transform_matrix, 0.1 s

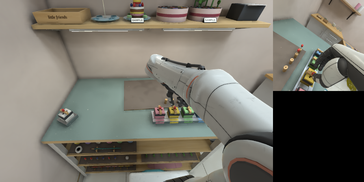R 465 -89 139, 3 -5 -100, 0 -100 5, 19, tips 21 46 176, 34 87 178, 9 87 178, -14 57 93, -30 57 82. Base. Camera 25 154 621, 75 -3 -66, -3 -100 0
matrix: 1.000 -0.002 0.031 0.465 -0.001 -0.999 -0.046 -0.089 0.031 0.046 -0.998 0.139; gripper: 0.019; thumb: 0.021 0.046 0.176; index: 0.034 0.087 0.178; middle: 0.009 0.087 0.178; ring: -0.014 0.057 0.093; little: -0.030 0.057 0.082
base: 0.000 0.000 0.000

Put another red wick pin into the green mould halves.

matrix: 1.000 -0.002 0.029 0.478 -0.001 -0.999 -0.047 -0.098 0.029 0.046 -0.999 0.159; gripper: 0.022; thumb: 0.021 0.045 0.176; index: 0.034 0.088 0.178; middle: 0.009 0.088 0.178; little: -0.031 0.057 0.083
